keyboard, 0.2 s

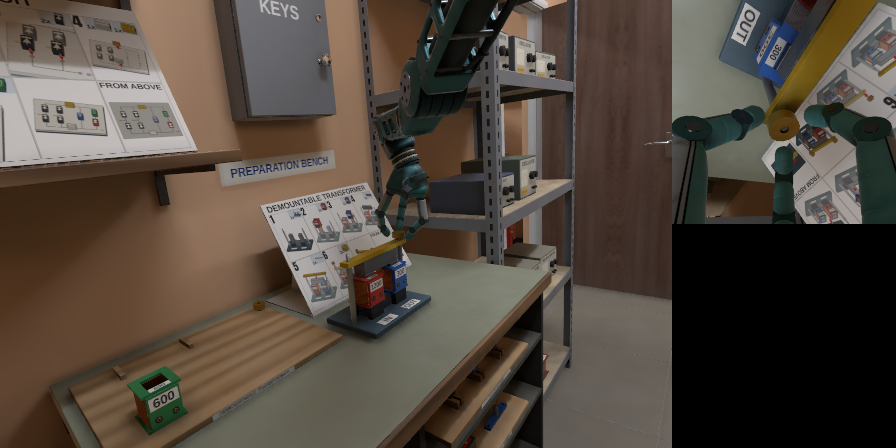R 128 205 877, -21 96 19, -72 -28 64, 42, tips 0 -29 152, 26 15 153, -26 15 152. Base. Camera 1203, -2 20 98, 99 11 0

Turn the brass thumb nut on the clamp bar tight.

> w1 q25
